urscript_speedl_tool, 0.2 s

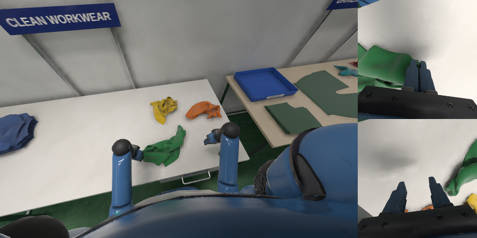R 184 687 314, -17 97 20, -98 -13 -18, 47. L -232 730 232, 4 99 12, -97 1 23, 7. Base. Head -12 55. Camera 1617, 0 82 57, 100 0 0

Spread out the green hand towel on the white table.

speedl(in_tool([0.025, 0.101, 0.029, 0.09, 0.05, 0.23]), a=5) # right
rq_move(127) # right
speedl(in_tool([0.000, 0.000, 0.000, 0.00, 0.00, 0.00]), a=5) # left
rq_move(243) # left
set_base([0.000, 0.000, 0.00])
set_head([0.00, 0.00])
